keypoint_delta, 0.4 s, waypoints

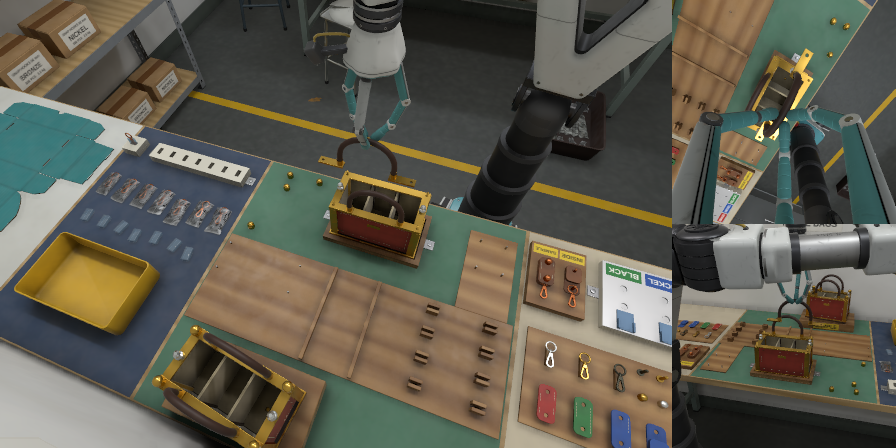R 40 462 451, -1 100 -1, 36 1 93, 10, tips 0 -14 199, 9 5 198, -8 5 198. Base. Camera 740, -3 86 52, 100 4 0

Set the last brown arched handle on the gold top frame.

R544557525506500510499499492t500507498i501495499m500494499 B500500500
